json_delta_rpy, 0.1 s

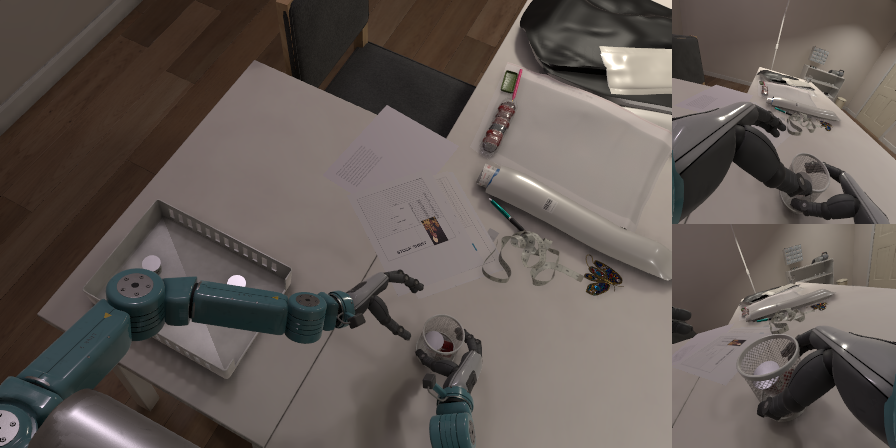R 654 -209 52, 46 68 -56, 83 -56 0, 78, tips 15 0 124, 21 92 125, 5 94 125. L 639 -130 162, 20 -83 -52, -97 -24 0, 84, tips 15 3 125, 22 -97 126, 4 -97 126. Camera 108 -198 1303, 47 21 -86, 48 -88 5

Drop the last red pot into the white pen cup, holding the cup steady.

{"right": {"position": {"x": -1.3, "y": -0.7, "z": 0.0}, "grip": 0.90, "thumb": {"thumb_x": -0.2, "thumb_y": -4.0, "thumb_z": 0.0}, "index": {"index_x": 0.0, "index_y": 4.6, "index_z": 0.0}, "middle": {"middle_x": 0.0, "middle_y": 3.6, "middle_z": 0.0}}, "left": {"position": {"x": -4.4, "y": 19.9, "z": 8.2}, "grip": 0.94}}
